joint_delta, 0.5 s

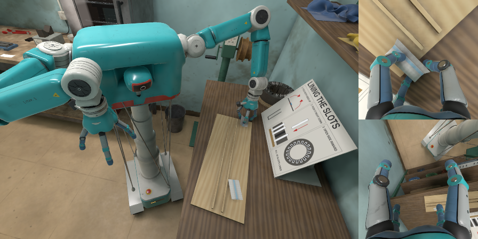R joints 84 43 -53 107 97 -107 -8, 401 -125 1185, 0 0 -100, 0 100 0, 126, tips 0 -73 123, 72 0 123, 0 72 123, -72 0 123. L joints 27 113 -85 115 -74 22 -133, 211 561 914, 14 -12 -98, -62 -78 0, 32, tips 0 22 123, 41 0 122, 0 -23 123, -99 0 106. Torso joints 557. Base. Camera 767 -35 1605, -66 24 -71, 31 95 3

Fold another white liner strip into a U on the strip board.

R501499500499500500500500t500500500i500500500m500500500r500500500 L516484545524323634699496t500500499i500500501m500504499r500500500 B500500500
